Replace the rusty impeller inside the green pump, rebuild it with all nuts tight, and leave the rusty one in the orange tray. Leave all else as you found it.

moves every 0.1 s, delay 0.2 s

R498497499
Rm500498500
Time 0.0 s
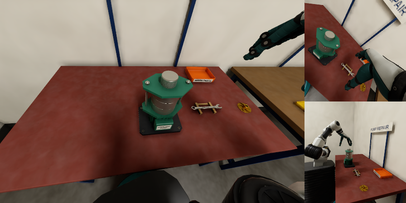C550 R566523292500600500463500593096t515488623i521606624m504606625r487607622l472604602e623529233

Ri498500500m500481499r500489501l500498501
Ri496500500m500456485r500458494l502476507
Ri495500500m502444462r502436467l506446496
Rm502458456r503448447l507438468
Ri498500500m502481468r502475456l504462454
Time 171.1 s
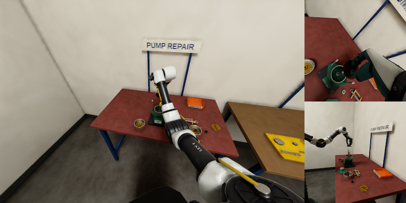C538 R515605406500600500482500598014t516532624i523560624m506561625r490543556l478542551e529598317

B526451529
B529445532
B531442534
B532440536
B532439536
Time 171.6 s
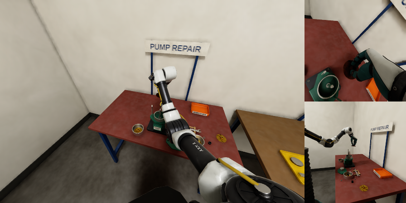C538 R515606406500600500482500598014t515532624i524560625m506561625r490543556l478542551e528598317

B530442534
B528447531
B525453528
B520461523
B515471517
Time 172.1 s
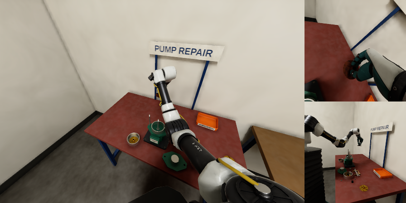C539 R514606405500600500482500598014t515532624i524560625m506561625r490543556l478542551e526598315

B509481511
hold
R498497496
hold
hold
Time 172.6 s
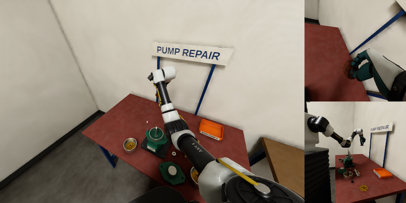C539 R513606404500600500482500598014t515532624i524560625m506561625r490543556l478542551e525598312

hold
hold
hold
hold
hold
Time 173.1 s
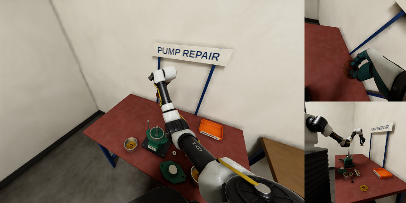C538 R514606406500600500482500598014t515532624i524560625m506561625r490543556l478542551e527598314

hold
hold
R513505495500501500500
R528512492
R544520487500503500500
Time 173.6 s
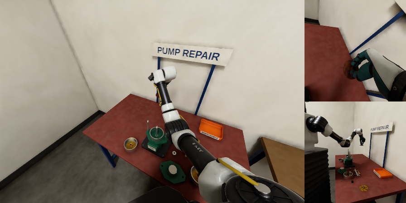C538 R514606406500600500482500598014t515532624i524560625m506561625r490543556l478542551e528598314

R550523485500503500500
R553525484500504500500
R552525484500504500500
R552525484500505500500
R552526484500505500500
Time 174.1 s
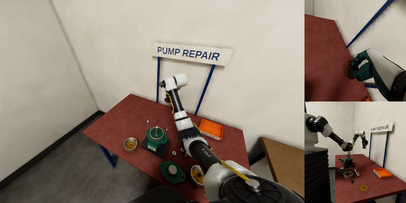C538 R536617400500600500487500599014t515532624i524560625m507561625r490543556l478542551e549609306

R553525485500505500500
R553525485500506500500t502519493m499488495
R554525484500506500500
R553526484500506500500
R553525484500505500500
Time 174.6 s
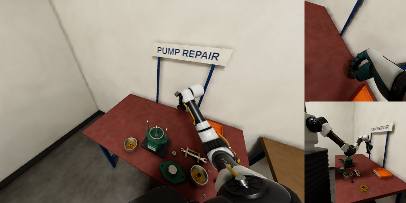C538 R561631393500600500496500600013t515532624i524560625m506561625r490543556l478542551e576610293

R552525485500506500500
R553525485500506500500
R553526485500505500500
R553525484501505500500
R553525484500505500500
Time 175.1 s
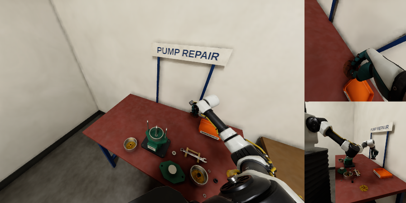C538 R587644386500600499505501600013t516533624i524560625m506561626r490543556l478542551e596601281

R550524485500504499500
R546522487500503499500
R539519488500503499500
R532515490
R523510492500502500500
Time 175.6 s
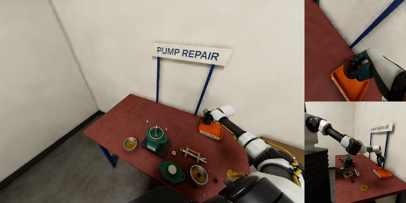C538 R612657380500600500512500599013t516533624i524560625m506561626r490543556l478542551e603594276

R516506494
R508502496
Rt500518494m500488494
R499498499
hold
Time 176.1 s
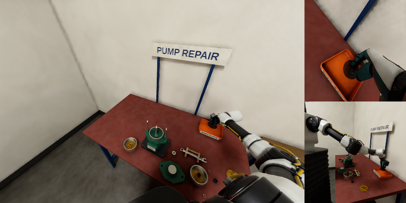C538 R621662377500600500514500599013t516533624i524560625m506561626r490543556l478542551e603594275

hold
R496508503
R494519505
R493528505
R496526502
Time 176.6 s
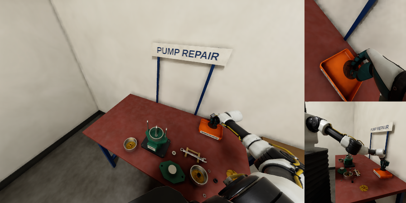C538 R621664378500600499514501599013t515532624i524560625m506561625r490543556l478542551e599599278

R497521500
R498514499
R499506498
hold
hold
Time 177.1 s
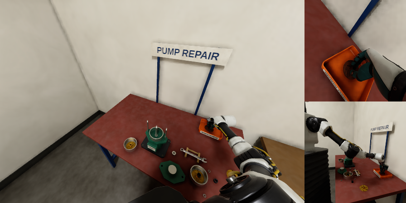C538 R620676379499600499514501599013t515532624i524560625m506561625r490543556l478542551e592605281

hold
hold
hold
R498497499
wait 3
Rt500510497i500497499m500494498
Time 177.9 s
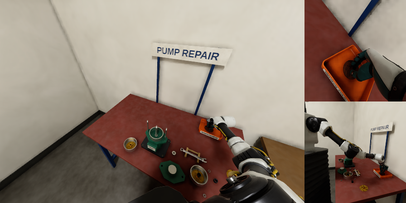C538 R620676379500600499514501599013t515532624i524560625m506561625r490543556l478542551e592605281

Rt501500500i500499500m500499500
Rt500498500i500502500m500502500
Rt500497500i500504500m500503500
hold
Ri500502500
R499498499m500501500r500500501l500500501
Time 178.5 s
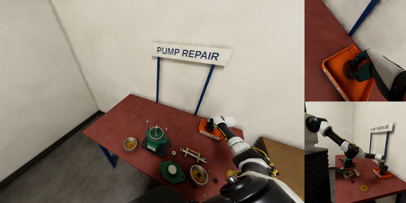C538 R620676379500600500514500599020t515529624i524563625m506564626r490543556l478542551e592605281

Ri500501500r500500502l500499504
Rr500498506l501497504
hold
Rl501499503
Rr500500502
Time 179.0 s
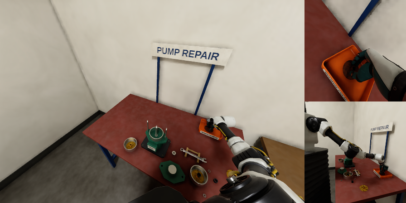C538 R620676379500600499514501599022t515528624i524565625m506565626r490541561l479539555e592605282

hold
R499496499
R499487499
R498476498
R491469492501497500500l500500501
R482469485501493500500r500499501l500500502
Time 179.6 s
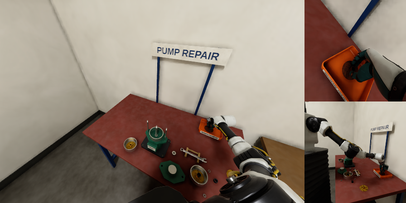C538 R620672379500600500514500599022t515528624i524565625m506565626r490541563l479539557e595603280

R472478478500488500500r500500502
R466488475499486500500i500501500r500500502
R466496476499486501500r500500502l501500501
R470497479500488501500
R476497482500491501500
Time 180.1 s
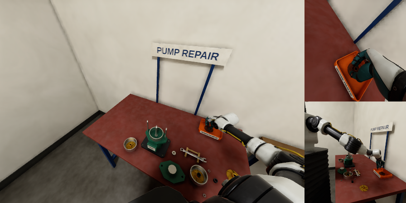C538 R608664371501600500496500600022t515528624i524566625m506565626r490541565l478539559e609588270

R481497485500494500500
R488497491
R494498495
hold
hold
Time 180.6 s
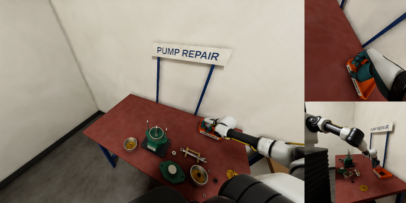C538 R600663365500600500487500599022t515528624i524566625m506565626r490540566l479539559e613579269

hold
B498502496
B494510485
B488521469
R497495495500500500500 B482533453
B477541440
